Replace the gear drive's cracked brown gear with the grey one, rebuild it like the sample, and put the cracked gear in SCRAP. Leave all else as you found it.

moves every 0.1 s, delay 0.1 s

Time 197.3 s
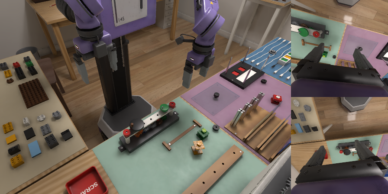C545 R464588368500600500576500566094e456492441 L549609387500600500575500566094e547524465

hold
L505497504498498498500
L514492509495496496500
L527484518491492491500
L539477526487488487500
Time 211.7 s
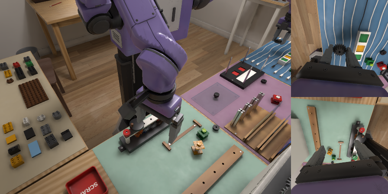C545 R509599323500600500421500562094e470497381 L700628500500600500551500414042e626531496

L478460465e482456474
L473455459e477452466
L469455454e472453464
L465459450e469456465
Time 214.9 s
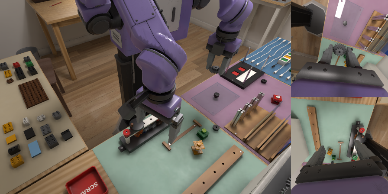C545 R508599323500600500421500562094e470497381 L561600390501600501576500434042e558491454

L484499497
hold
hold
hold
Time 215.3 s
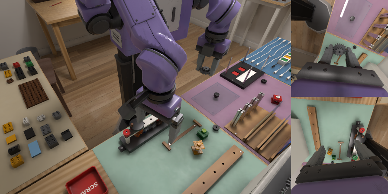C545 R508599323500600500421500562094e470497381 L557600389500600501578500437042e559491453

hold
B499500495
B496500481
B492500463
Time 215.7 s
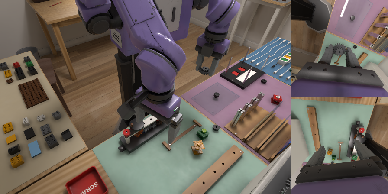C545 R506599323500600500422499563094e468497382 L556600388500600501576500435042e559491453

R497499501 L497499501 B488501448
R496499501 B487501442
L497499501 B488501446
B490500458
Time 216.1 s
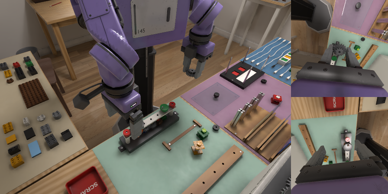C545 R480599329500600500434500575094e453497392 L540600385501600500565500424042e554491448

B494500474
hold
R503500499 L503500499
R502501499
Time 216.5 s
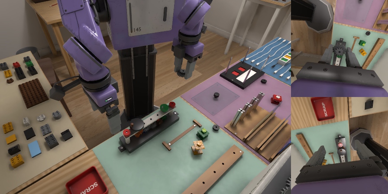C545 R474599331500600500437500578094e449496396 L536600384500600500561500421042e552491447

hold
hold
hold
hold
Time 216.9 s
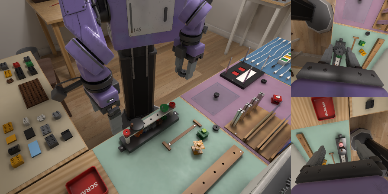C545 R474599331500600500437500578094e450497396 L536600385501600500561500421042e553491447

hold
L499505488500504500500e509505485
L498510474500508500500e518512469
L497517457500514500500e522522453
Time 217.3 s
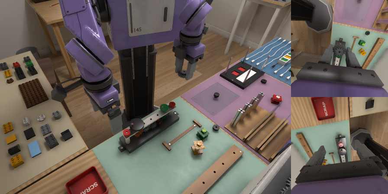C545 R474599331500600500437500578094e450497396 L536601382501600501559500419042e555492443

L497522444500517500500
L496526436499519501500
L496527433499521501500
L495527432498521500500
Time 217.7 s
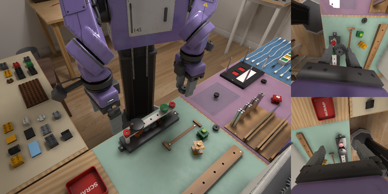C545 R474599331500600500437500578094e450497396 L535608364500600502542501409042e559503426

L495527432498522500500
L496528432498521500500
L495529433499522501500e501565456
L496532437499520500500e500572460
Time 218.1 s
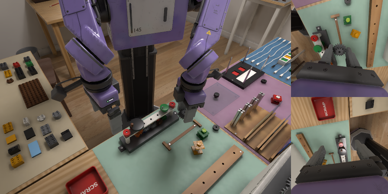C545 R474599331500600500437500578094e450497396 L533618340500600501517501401042e560520410

L496538443499518500500
L498549461499512500500e495572476
L499559478e496565483
L499562492
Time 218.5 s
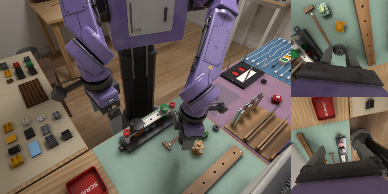C545 R474599331500600500437500578094e450497396 L533630328500600502504502400042e559544401

L499558497
L499545500
L499530500
L499516500
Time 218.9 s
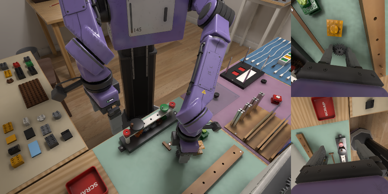C545 R474599331500600500437500578094e450497396 L533646327500600501504501400042e557556399

L500507500
hold
hold
hold
hold
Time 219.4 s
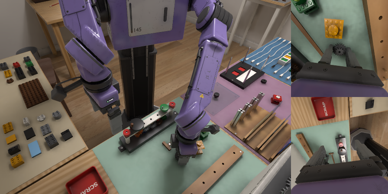C545 R474599331500600500437500578094e450497396 L533648327500600500503500400042e557557399

L500500500500500500514
hold
hold
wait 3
R507507506500500500472 L500486500
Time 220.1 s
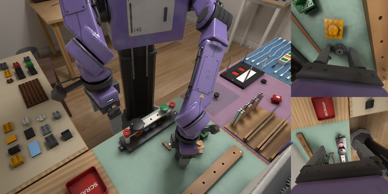C545 R474599331500600500437500578094e450497396 L533648327500600500503500400056e557557399

R516515512 L500471500
R526526520500501500508 L500455500
R534532526 L500446500
R538537530500501500489 L501441501
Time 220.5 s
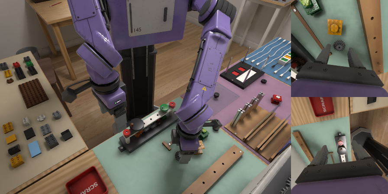C545 R480605336500600500438500578094e454497395 L532637327500600500503500400056e558548400

R538537530500501500500 L500440503500499500492
R532532526 L495450514500494500500
R525525520500501499500 L490463527500488500508
R516516513 L485480541501482500500
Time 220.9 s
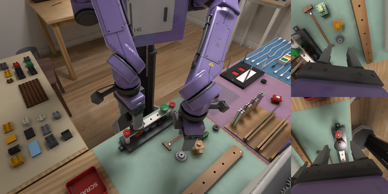C545 R492617345500600500438500579066e463500394 L531619332500600499511500401056e560534403

R509509508 L483492550501478500492
R505504504 L481500555501475500500e495458522
L481504556501474500508e493462523
L481505557501473500500e494467522
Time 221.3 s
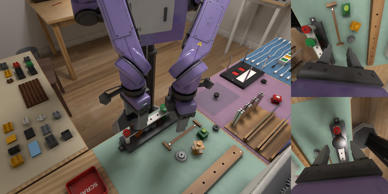C545 R493618346500600500439500579066e464501394 L526618346500600500533500406056e558520410

R500500500 L482506556501474500493e493471521
L485505550500477500500e492476519
L487504540500482500500e494482515
L492503527501488500500
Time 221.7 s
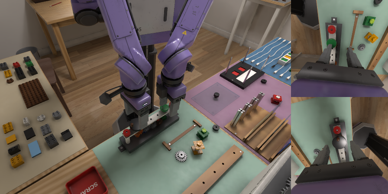C545 R493618346500600500439500579066e464501394 L520620362500600499556499417049e556512417

L495502516501493500500
hold
L499501503
hold
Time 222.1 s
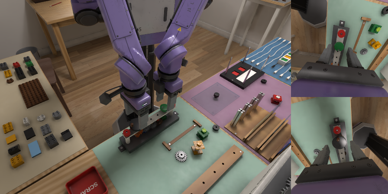C545 R493618346500600500439500579066e464501394 L519620366500600500561500421049e555510418

hold
hold
hold
R500509500 L500506500
R500517499500501500500 L500513500e502508494
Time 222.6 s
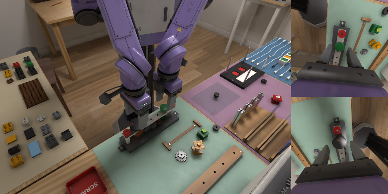C545 R493619346500600500439500579066e464501394 L519621366500600500561500421049e555510418

R500524499 L500518500e504511491
R501524499 L500518500e505511490
R501518500 L500513500
hold
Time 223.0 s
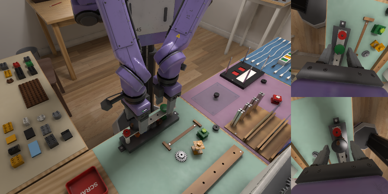C545 R493626346500600501439500579066e467505390 L519626366500600500561500421049e556514415

hold
hold
hold
hold
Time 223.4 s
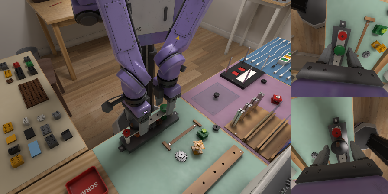C545 R493627346500600500439500579066e467505390 L519627366500600500561500421049e556514414

R500500500500500500460 L500500500500500501460
R500500500500500500460 L500500500500500501460
R500500500500500500460 L500500500500500500460
R500500500500500500490 L500500500500500500490
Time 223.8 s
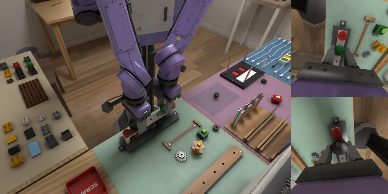C545 R493627346500600500439500579050e467505389 L519627366500600500561500421032e557514414

R500500500500500500490 L500500500500500500490
R500500500500500500490 L500500500500500500490
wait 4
R500495500 L500492500
R500491500 L500485500
R500487500 L500478500
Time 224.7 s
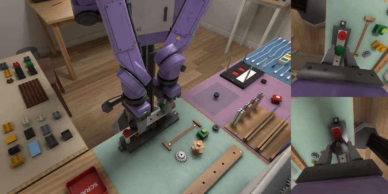C545 R493626346500600500439500579050e467505390 L519625366500600500561500421032e557513415

R500486500 L500476501
R500482500 L500475501
R500478500 L500476501
R500485501e500494510 L500481501
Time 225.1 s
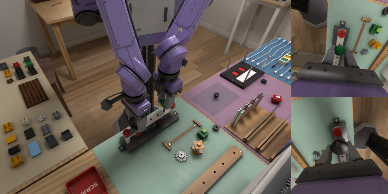C545 R493621346500600500439500579050e465502392 L519617366500600500561500421032e558510418

Re502498506
L500497499
L500499499
hold
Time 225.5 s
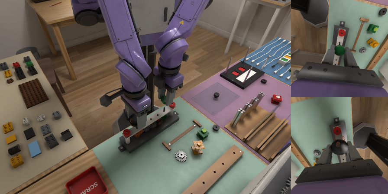C545 R493620346500600500439500579050e466502394 L519615366500600500561501421032e559509419

hold
hold
hold
R488500493 L511502508
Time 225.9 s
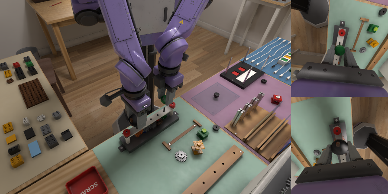C545 R493620346500600500439500579050e466502394 L519615366500600500561500421032e559509419

R474499485 L522504517
R458498476 L536506528
R447499470 L545509535
R442505467 L549518538
